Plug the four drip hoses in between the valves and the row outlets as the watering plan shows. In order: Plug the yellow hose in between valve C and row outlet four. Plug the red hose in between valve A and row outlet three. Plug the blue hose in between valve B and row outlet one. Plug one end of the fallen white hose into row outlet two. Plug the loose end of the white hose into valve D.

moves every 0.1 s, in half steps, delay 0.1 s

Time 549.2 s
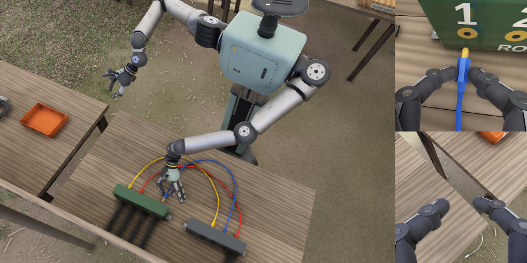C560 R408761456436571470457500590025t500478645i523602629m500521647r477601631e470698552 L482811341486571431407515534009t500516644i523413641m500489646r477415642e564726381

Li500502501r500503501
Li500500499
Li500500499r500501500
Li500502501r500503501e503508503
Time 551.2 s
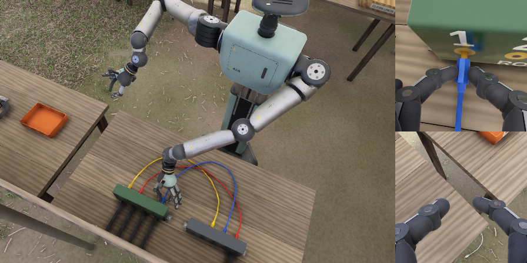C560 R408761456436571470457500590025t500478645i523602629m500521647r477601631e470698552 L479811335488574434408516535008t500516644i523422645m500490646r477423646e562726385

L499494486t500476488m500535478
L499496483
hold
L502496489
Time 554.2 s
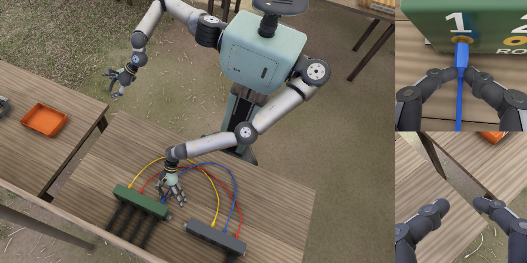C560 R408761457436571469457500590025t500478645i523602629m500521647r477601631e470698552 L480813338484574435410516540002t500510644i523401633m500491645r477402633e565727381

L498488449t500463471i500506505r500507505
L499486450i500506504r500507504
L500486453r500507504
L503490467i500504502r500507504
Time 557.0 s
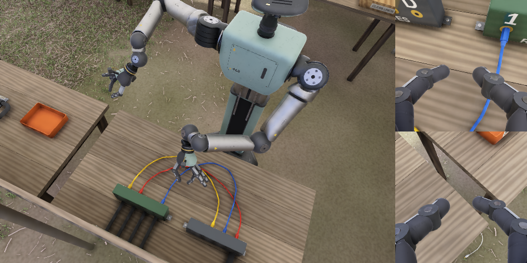C560 R408761456436571469457500590025t500478645i523602629m500521647r477601631e471698552 L505787351493574433403512523025t500522645i523397629m500479647r477398630e586751384

L612498511499482501500e585556538
L612502511499482501500e591542522
L609502511500482500500e602524496
L608504510500484500500e609508476
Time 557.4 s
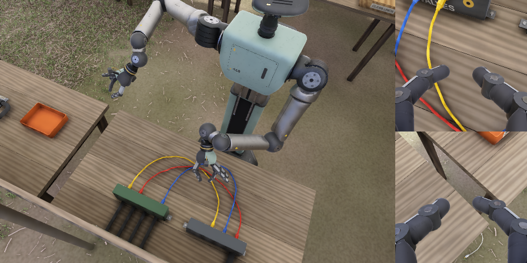C560 R408761456436571469457500590025t500478645i523602629m500521647r477601631e470698552 L529787353501574433401510510025t500522645i523397629m500479647r477398630e606764393

L609506506500484503500e612496467
L608506504500482503500e608486463
L606506506500482503500e602476466
L606508506500484503500e597474478
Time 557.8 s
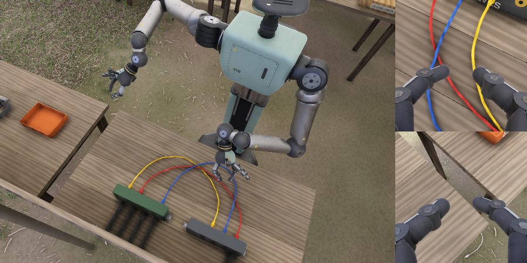C560 R408761456436571469457500590025t500478645i523602629m500521647r477601631e470698552 L553788355508574434400508497025t500522645i523397629m500479647r477398630e631764386

L606508506499484501500e593480499
L608508504500482500500e590482512
L605508504501482501500e587476515
L594508505499484501500e578474513
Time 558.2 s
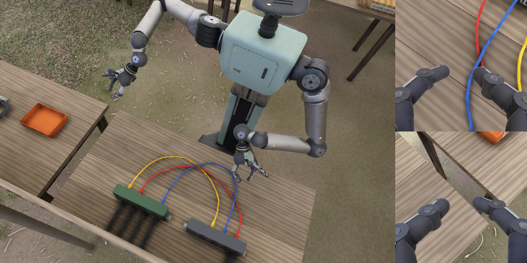C560 R408761456436571469457500590025t500478645i523602629m500521647r477601631e470698552 L576790356515575435401507485025t500522645i523397629m500479647r477398630e653759385

L579506503499484501500e563474509
L557506501499486501500e543480507
L537504501499490501500
L520502502
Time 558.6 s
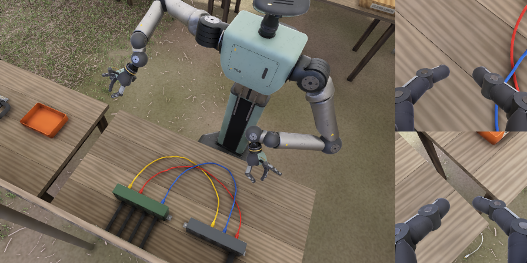C560 R408761456436571470457500590025t500478645i523602629m500521647r477601631e470698552 L592791356521574436403505475025t500522645i523397629m500479647r477398630e667753387

L507498501
hold
hold
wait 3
L501502501
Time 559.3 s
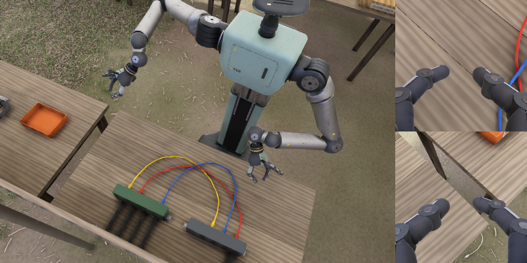C560 R408761456436571470457500590025t500478645i523602629m500521647r477601631e470698552 L593791356521574437404505473025t500522645i523397629m500479647r477398630e669752387

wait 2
L503498500
hold
B497498500
B489491500
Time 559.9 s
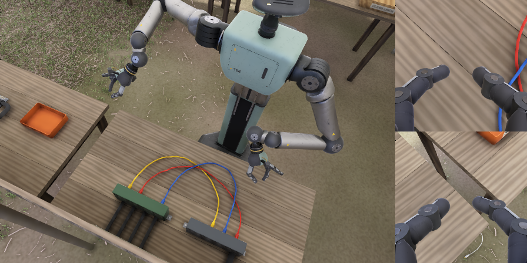C560 R408761456436571470457500590025t500478645i523602629m500521647r477601631e470698552 L593792356521574437404505473025t500522645i523397629m500479647r477398630e669752387

B478481500
B468472500
B461466500
B457463499
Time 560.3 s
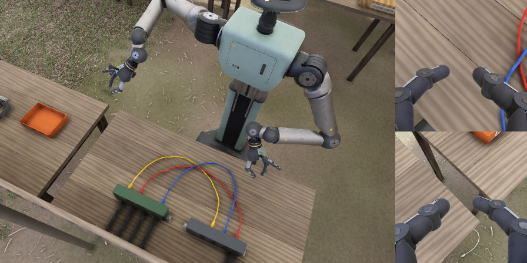C560 R407761466436571470457499590025t500478645i523602629m500521647r477601631e469698564 L591792366521575437404505473025t500522645i523397629m500479647r477398630e667752398

B456463499
B459465500
L503502494 B466470500
B474478500
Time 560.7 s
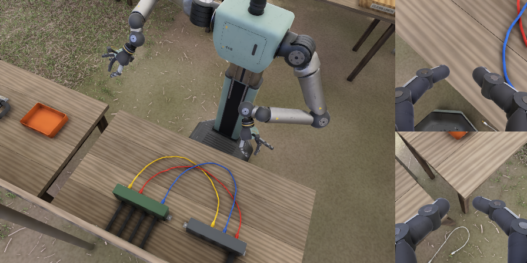C560 R401761493436571469457500590025t500478645i523602629m500521647r477601631e463698588 L585791393521574436404505474025t500522645i523397629m500479647r477398630e662752422

B485487500
B495494500
B497492500
B494482500
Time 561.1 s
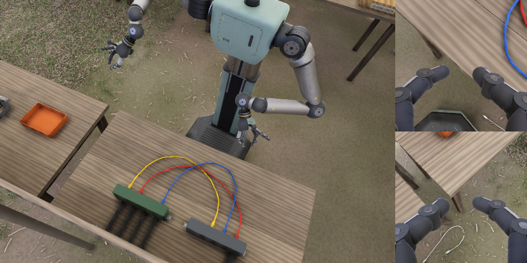C560 R399761503436571469457500590025t500478645i523602629m500521647r477601631e461698598 L584791403521574436404505474025t500522645i523397629m500479647r477398630e660752432

B489469500
B485459500
B481450500
B478444499
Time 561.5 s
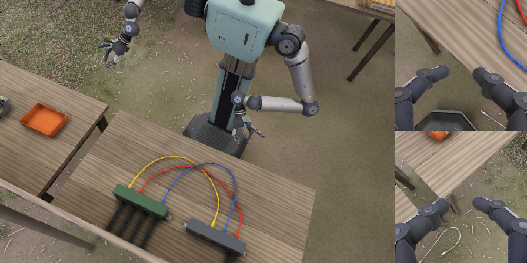C560 R392761510436571470457499590025t500478645i523602629m500521647r477601631e453698607 L576792410521575437404505473025t500522645i523397629m500479647r477398630e651752442

B477441500
B478442500
B479442500
B481446500
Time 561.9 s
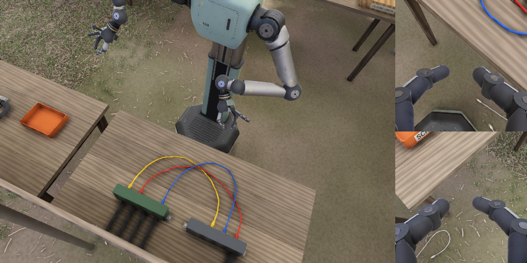C560 R373761533436571470457500590025t500478645i523602629m500521647r477601631e436698628 L558792433521574436404505474025t500522645i523397629m500479647r477398630e634752463

B482451500
B484458500
B488468500
B492478500
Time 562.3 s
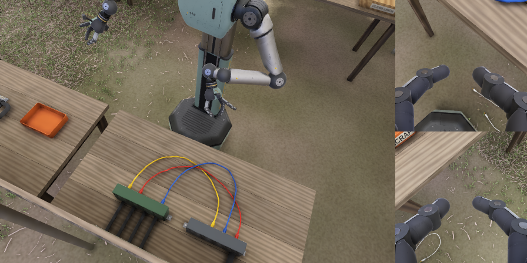C560 R358762550436571470457500590025t500478645i523602629m500521647r477601631e420698646 L542791450521574436404505474025t500522645i523397629m500479647r477398630e619752481

B496489500
hold
hold
hold
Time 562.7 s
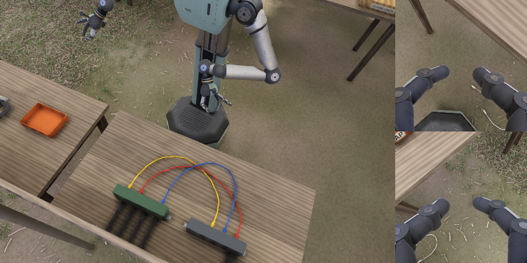C560 R354761555436571470457500590025t500478645i523602629m500521647r477601631e416698651 L538791455521574436404505474025t500522645i523397629m500479647r477398630e615752486

hold
hold
hold
hold
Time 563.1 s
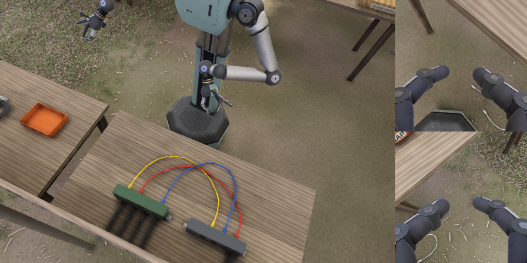C560 R354761555436571470457500590025t500478645i523602629m500521647r477601631e417698651 L539792455521574437404505474025t500522645i523397629m500479647r477398630e615752485

hold
hold
R503500500 L503502500
R503506503e500508500 L503506503e500508500
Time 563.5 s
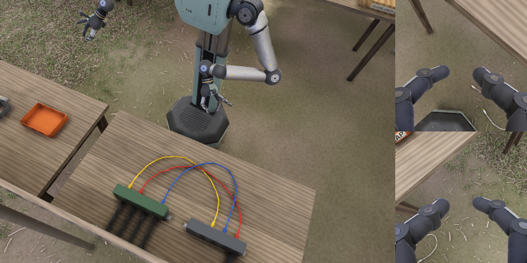C560 R354761555436571470457500590025t500478645i523602629m500521647r477601631e416698651 L538792455521574437404505474025t500522645i523397629m500479647r477398630e615752485

R503512503e500516500 L503512503e500516500
R501516501e500522500 L501518501e500522500
R503522500e500526500 L503526500e500526500
R503530500e500532500 L503532500e500534500
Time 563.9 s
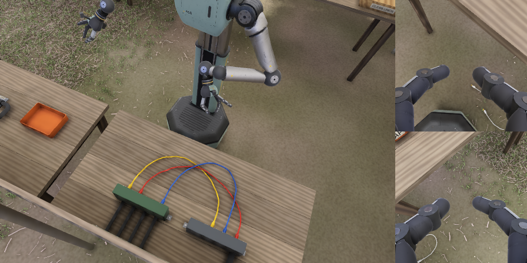C560 R354764555436571470457500590025t500478645i523602629m500521647r477601631e416701651 L538794455521574437404505474025t500522645i523397629m500479647r477398630e615755485

R503536500e500540500 L503538500e500540500
R503542503e500542500 L501542501e500542500
R503546503e500540500 L501548501e500542500
R501548501e500540500 L503550500e500540500
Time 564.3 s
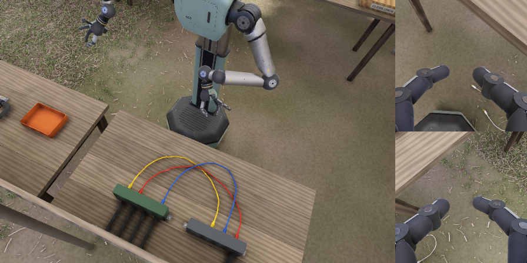C560 R354773555436571470457500590025t500478645i523602629m500521647r477601631e416709651 L538803455521574437404505474025t500522645i523397629m500479647r477398630e615763485

R503542500e499540499 L504544501e500538500
R503536500e500538500 L503538503e500538500
R504536501e500538500 L501536501e500540500
R504536501e500540500 L503538500e500540500
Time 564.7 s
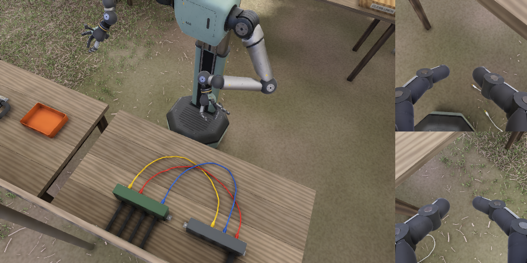C560 R354783555436571470457500590025t500478645i523602629m500521647r477601631e416718651 L539813455521574436404505474025t500522645i523397629m500479647r477398630e615772485

R503538500e499540499 L503540500e500540500
R501536501e499540499 L501538501e500540500
R501538501e500540500 L501538501e500540500
R503538500e500540500 L501538501e500540500
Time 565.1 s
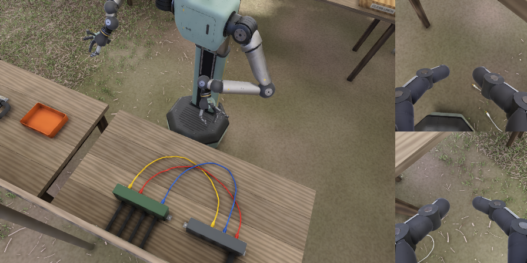C560 R354792555436571470457500590025t500478645i523602629m500521647r477601631e416727651 L538822455521574437404505474025t500522645i523397629m500479647r477398630e615781485

R503536500e499540499 L503538500e500540500
R503536500e500540500 L503540500e500540500
R501538501e500540500 L503540500e500540500
R503538503e500538500 L501538501e500540500
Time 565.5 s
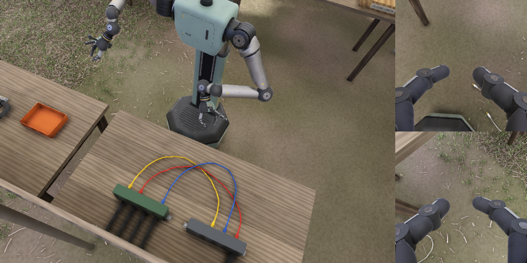C560 R354801555436571470457500590025t500478645i523602629m500521647r477601631e416736651 L539831455521574437404505474025t500522645i523397629m500479647r477398630e615790485

R504536501e500538500 L501536501e500540500
R503536500e499540499 L501538501e500540500
R501536501e499540499 L503538500e500540500
R501540501e500540500 L503542500e500542500
